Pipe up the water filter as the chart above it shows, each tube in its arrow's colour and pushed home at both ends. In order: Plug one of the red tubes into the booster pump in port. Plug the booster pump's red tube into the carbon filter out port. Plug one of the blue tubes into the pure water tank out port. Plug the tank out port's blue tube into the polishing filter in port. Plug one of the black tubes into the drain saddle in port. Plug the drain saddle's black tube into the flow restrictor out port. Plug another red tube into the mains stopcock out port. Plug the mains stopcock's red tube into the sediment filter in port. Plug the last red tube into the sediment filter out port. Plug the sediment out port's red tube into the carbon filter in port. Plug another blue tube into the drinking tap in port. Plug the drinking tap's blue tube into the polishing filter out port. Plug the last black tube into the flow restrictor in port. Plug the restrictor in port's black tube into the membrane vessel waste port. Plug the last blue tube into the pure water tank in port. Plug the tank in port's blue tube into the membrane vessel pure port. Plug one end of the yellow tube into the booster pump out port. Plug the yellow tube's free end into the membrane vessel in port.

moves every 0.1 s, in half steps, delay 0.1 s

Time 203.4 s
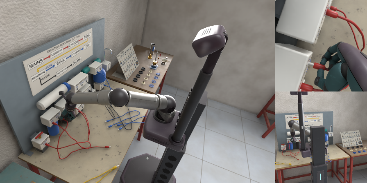C538 R404746458444572459533564569001t518535606i519557607m506545563r490544555l478542551e498652426

Rt504523485i505478484
Rt504526482i506476482
Rt505528479i507474479
Rt505530476i507472476
R501498502501498502500
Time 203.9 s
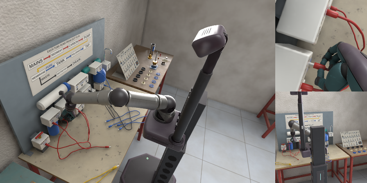C538 R403746458444572459533564569000t518536605i519557607m506545563r490544555l478542551e498652426

R499496503502496504500
R495496504
R489494505500496504500
R484492507
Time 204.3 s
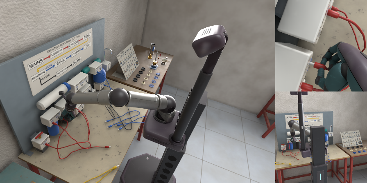C538 R403746458444572459531564570000t517537605i518558607m506545563r490544555l478542551e498652426

R480492509
R477492508
R477490508
R476490509501500502500
